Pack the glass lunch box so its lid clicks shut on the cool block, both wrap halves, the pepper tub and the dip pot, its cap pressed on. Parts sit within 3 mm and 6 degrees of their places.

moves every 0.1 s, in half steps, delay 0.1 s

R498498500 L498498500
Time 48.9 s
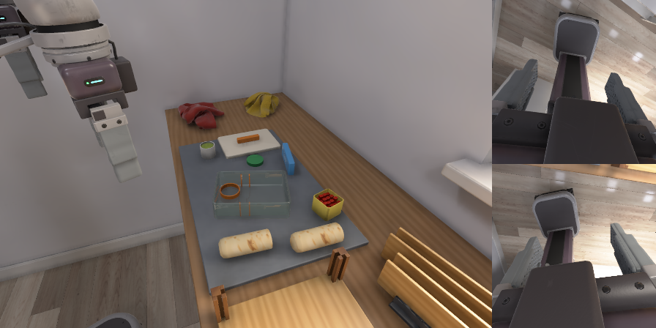C536 R454552323500600500558500419094e420436304 L398542369499600500559500420094e357429365

B504501504
B513505514
B526511526
B538516538
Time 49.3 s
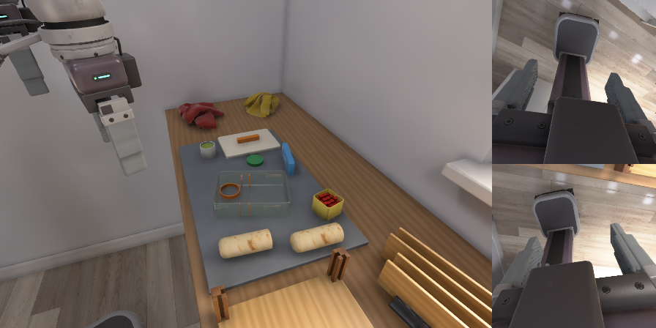C536 R454552325500600500560500420094e421436308 L398542371499600500561501421094e357429367

B547519547
B553522553
B556524556
B555524555
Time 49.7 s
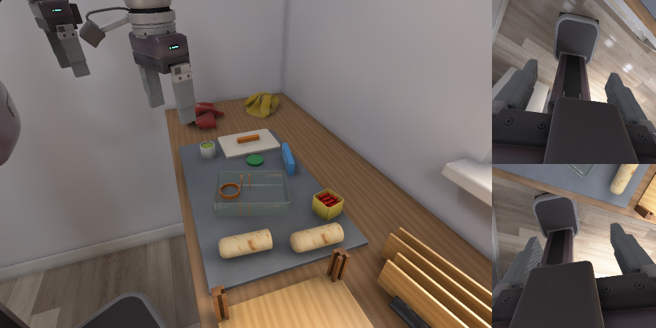C536 R465552365500600500572500430094e433436336 L402542401499600500573500431094e361429386

L493498495 B550521551
B542518544
B532513533
B520508520
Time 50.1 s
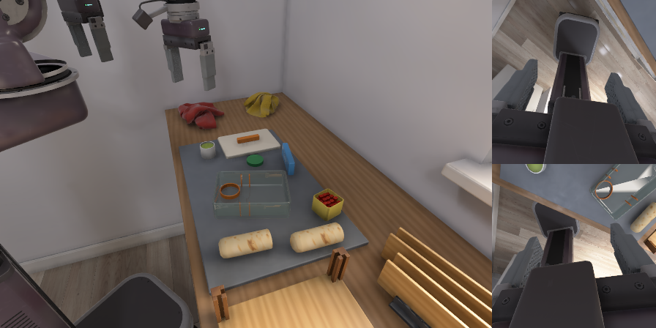C536 R467552398500600499580500441094e440436369 L400543425499600499581500442094e361429408

hold
hold
hold
hold
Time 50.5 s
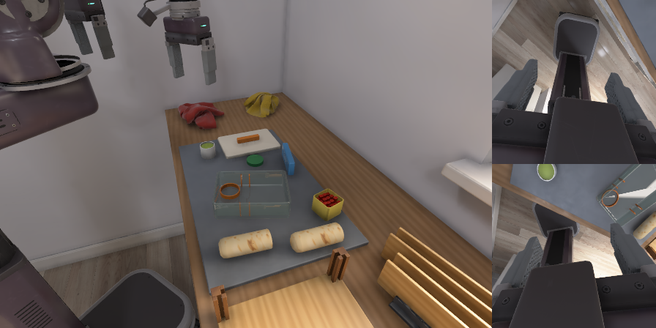C536 R466552406500600499582500443094e440436377 L398542431499600499583500444094e360429413

hold
hold
hold
hold
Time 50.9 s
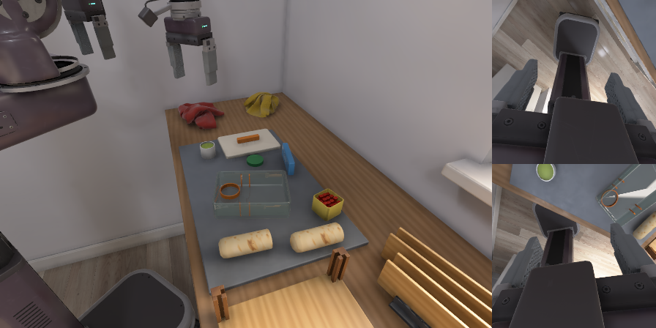C536 R467552406500600499582500443094e441436377 L399542431499600499583500444094e361429413

hold
hold
R507512477500506500460
R517528455500514500460
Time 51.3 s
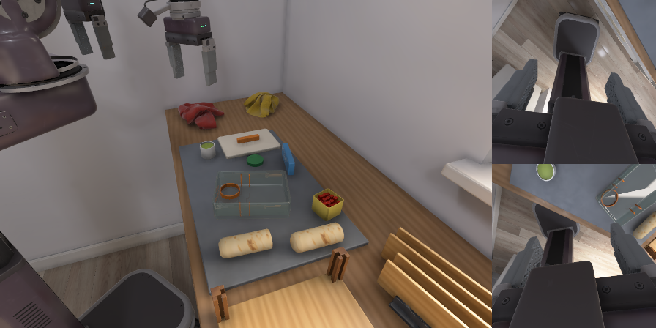C536 R467552405500600500582500443093e441436377 L398542430499600500583500444094e361429413

R525542434500520500471
R529552419501524498500
R532556409501528498500
R531556407499528498500
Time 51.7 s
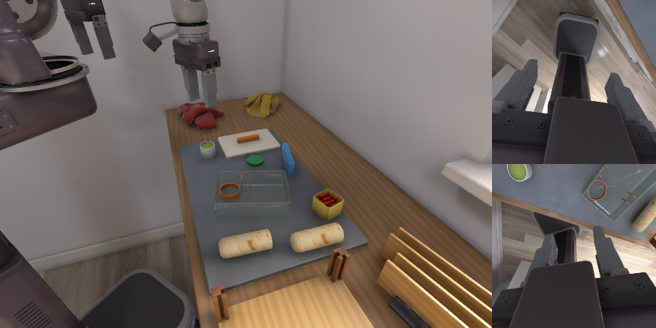C536 R473563390499600500572501431051e449440375 L399542431499600499583500444094e361429413

R531558407499528498500
R533558407499528498500
R533556407498528499500
R533556407498528499500
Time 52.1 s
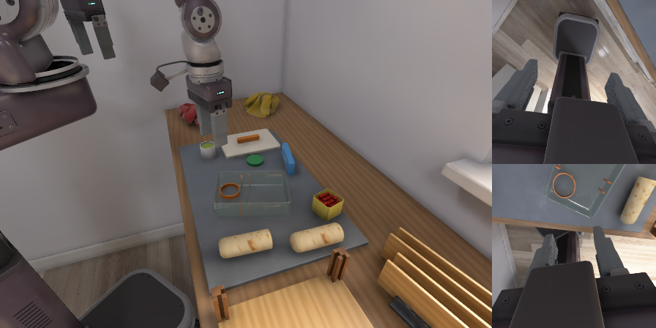C536 R480576370499600500556501417051e463448367 L399542430499600499583500444094e361429413

R533558407499528498500e540558432 Le502500501
R532562409499526498500e521564427 Le504500501
R530564415501524498500e516568430 Le504500501
R528566423501524498500e514570437 Le504500501
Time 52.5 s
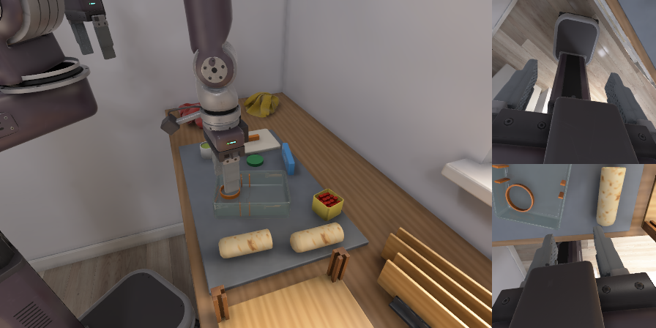C536 R487590350499600500538500407051e474461353 L399542430499600499583500444094e361429413

R523564434499520498500e517566449 Le504500501
R517556447499516498500
R512542464499510498500
R507530477499506498500
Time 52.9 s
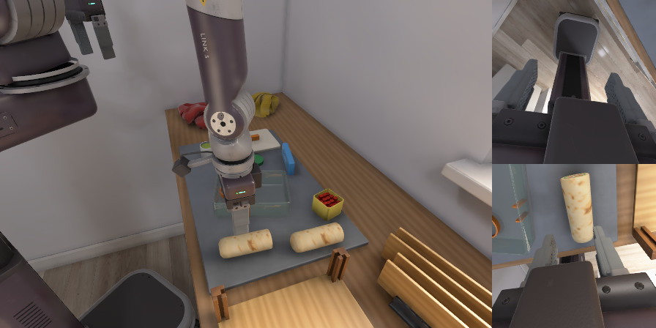C536 R491603337499600501524501403051e478476341 L399542430499600499583500444094e361428413

R501514488
R499502496
hold
hold
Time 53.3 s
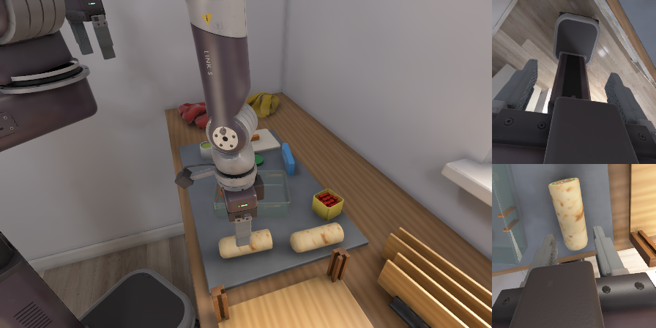C536 R492606335500600500523500403051e479480338 L399542430499600500583500444094e361428413

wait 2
R498498501
hold
R496496501
hold
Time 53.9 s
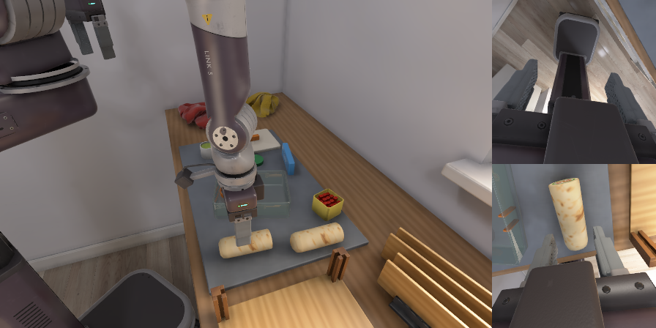C536 R492606335500600500523500403051e479480339 L399542430499600500583500444094e361428413

hold
hold
R503520505
R504542507e507544506 Le502500501
R507550504e505552505 Le504500501
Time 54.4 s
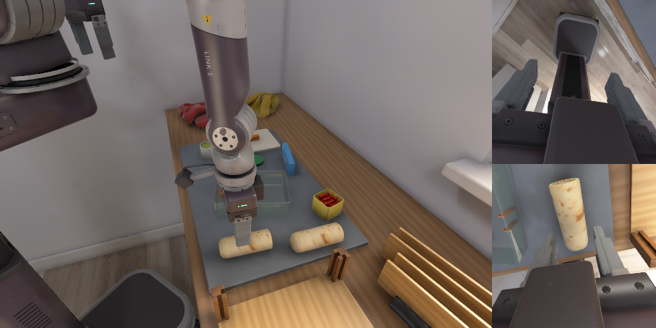C536 R492606335500600500523500403051e480481339 L399542430499600500583500444094e361428413

R506548502e504528501 Le496504499
R503540503500500500500e510540503 Le497504497
R502526501e506528502 Le500502500
R500512500
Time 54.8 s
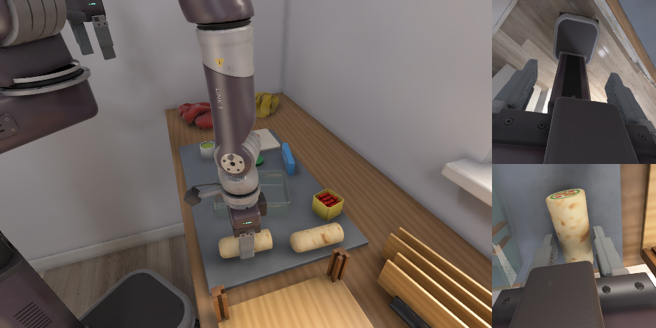C536 R493618336500600500523500403051e481492339 L399542430499600500583500444094e361429413

hold
hold
R498496499500500500490
hold
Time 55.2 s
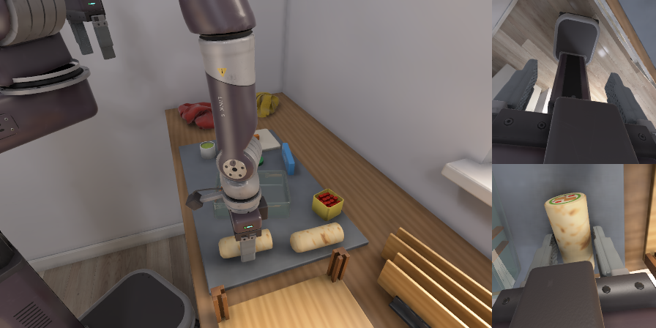C536 R494620336500600500523500403051e482494339 L399542430499600500583500444094e361429413

hold
hold
R498498501500500500496
hold
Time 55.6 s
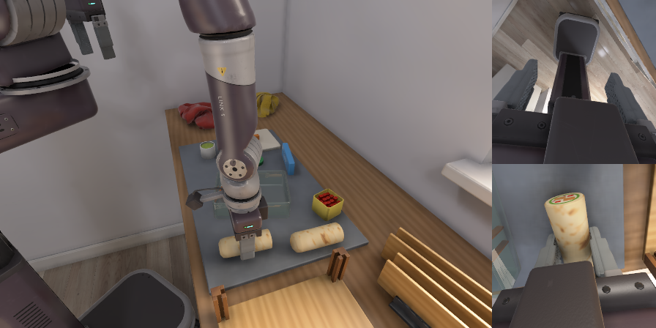C536 R494620336500600500523500403041e482494339 L399542430499600500583500444094e361429413

hold
R498498499
hold
hold
R498472499498500499497
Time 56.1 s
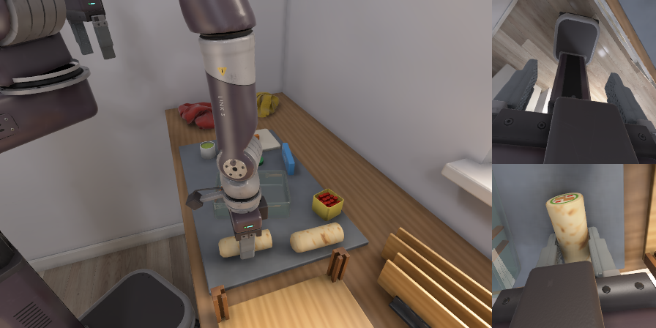C536 R494620336499600500523500403038e482494339 L399542430499600500583500444094e361429413

R498446499
R498430501500498500500
R500424508500494500496
R509432527500474500509
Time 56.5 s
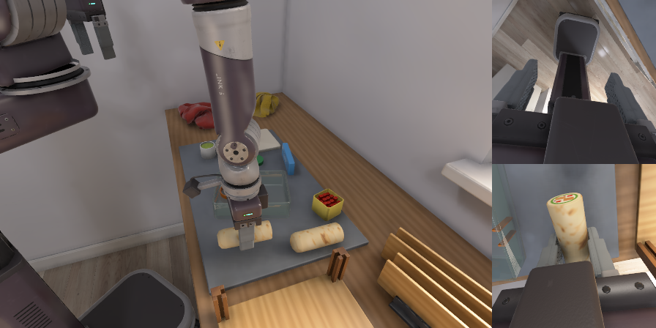C536 R494611336500600500523500403037e479485340 L399542430499600500583500444094e361429413

R519450549500452500500
R528474562500440500500
R519494543502460501500
R506500516502486501500
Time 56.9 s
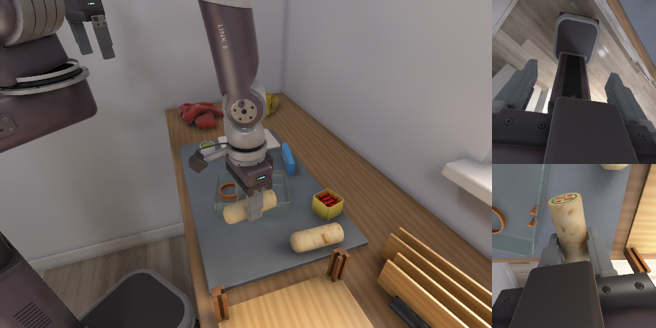C536 R498600345500600499552499414035e478475348 L398542430499600500583500444094e361429413

hold
hold
R504494516500484500500
R512492537500464500500
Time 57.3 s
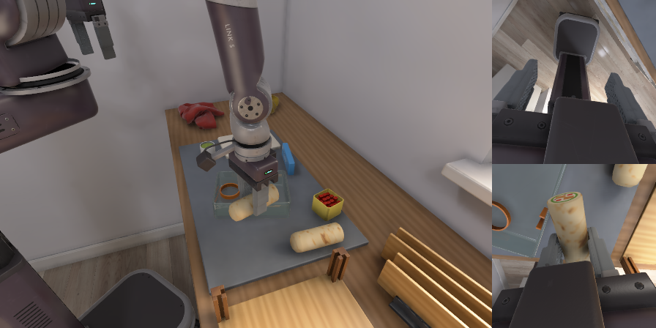C536 R499601347500600500557500418037e478476349 L399542430499600500583500444094e361429413

R522498554500448500500
R528504564500438500500
R528506568501432498500
R528508568501432498500
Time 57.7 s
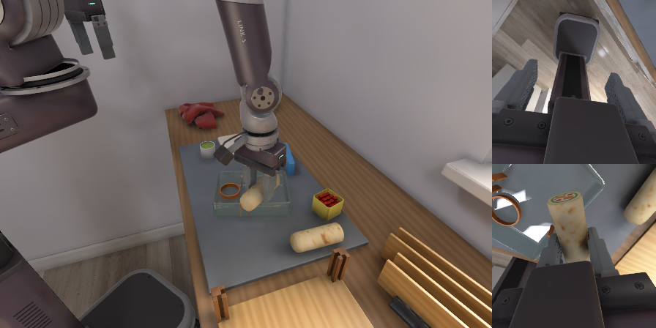C536 R503600356500600500579500438037e480477357 L399542430499600500583500444094e361429413

R524506561500440500500
R521504552502448499500
R512504537502462499500
R508500523501476498500
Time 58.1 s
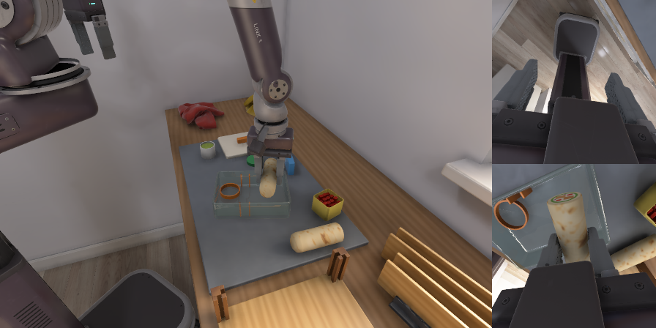C536 R510603371500600500599500486037e481481366 L399542431499600500583500444094e361429413

R502498513500488500500
hold
hold
hold
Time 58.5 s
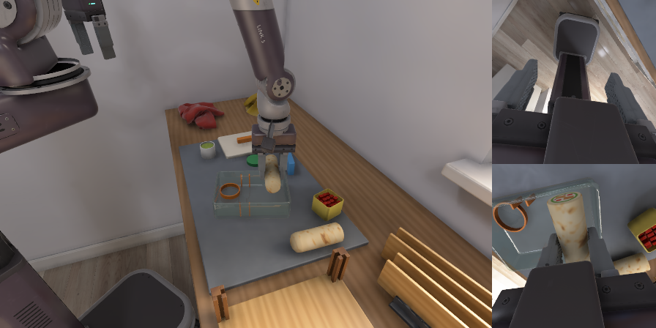C536 R511603375500600500600500498037e482482368 L399542430499600500583500444094e361429413

hold
hold
R497496497
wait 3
R495516495501498498500
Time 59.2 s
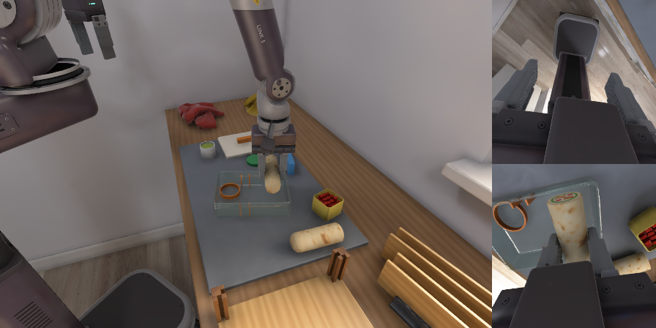C536 R511603374500600500600500498037e482482368 L399542431499600500583500444094e361429413

R492536491
R494546492502498501500
R497546497
R498538499
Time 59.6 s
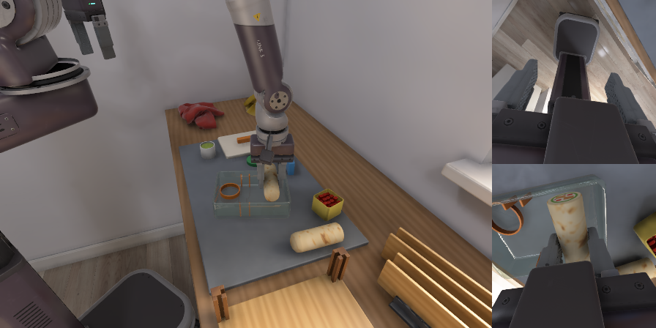C536 R510609373500600500600500499037e484488367 L399542431499600500583500444094e361429413

R498526501
R498518501
R496512499499500498510
R498506499
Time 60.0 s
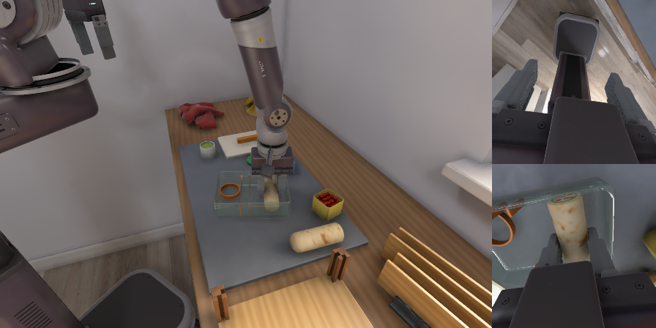C536 R510617373500600501600500499037e485495367 L399542431499600500583500444094e361429413

R496496499500500500500
R498474499
R494454498
R484446499
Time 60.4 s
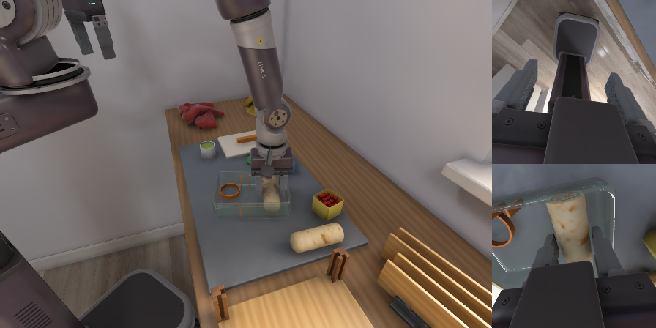C536 R510618373500600500600500499047e485494368 L399542431499600500583500444094e361429413

R470452498
R453472497
R440494498
R445516497
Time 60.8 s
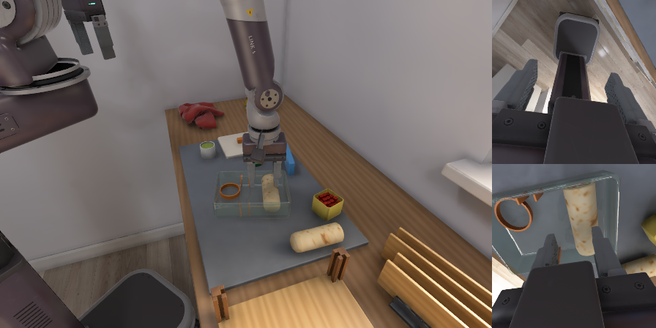C536 R506608373501600500600499499047e481484367 L399542430499600500583500444094e361429413

R457534496
R475544499
R494542500
R509526498
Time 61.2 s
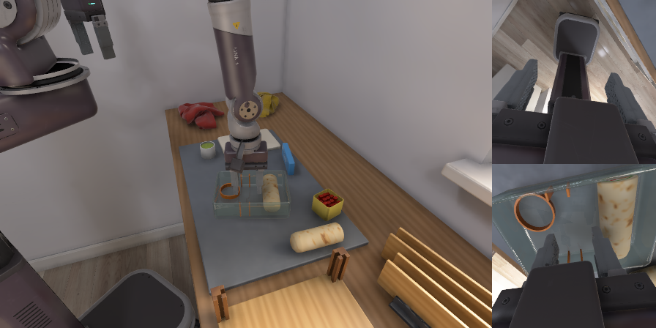C536 R496614373500600500600500499047e480488369 L399542430499600500583500444094e361429413

R519508499
R521498500
R521496500
hold
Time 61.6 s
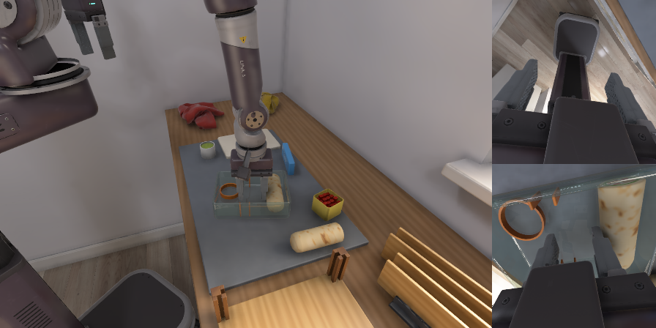C536 R500618373500600500600500499047e482492368 L399542430499600500583500444094e361429413

R502498501
hold
hold
R496468501
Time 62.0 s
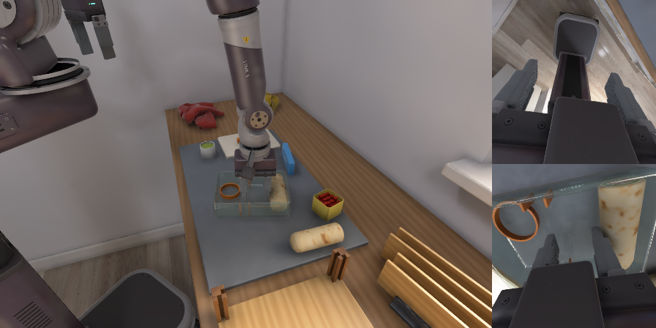C536 R501618373500600500600500499047e482493368 L399542430499600500583500444094e361429413

R492440498
R496422493500508500500
R507422483500520500504
R530450459500544500500
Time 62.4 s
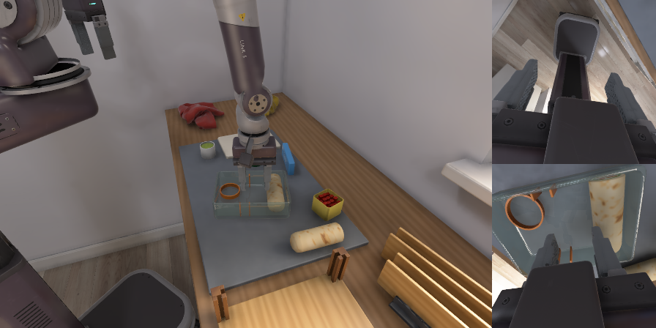C536 R501607372501600500600499497047e480482367 L399542431499600500583500444094e361429413

R553484436499566502500
R564504427501578502500
R565512425500582500500
R563512424500582500500
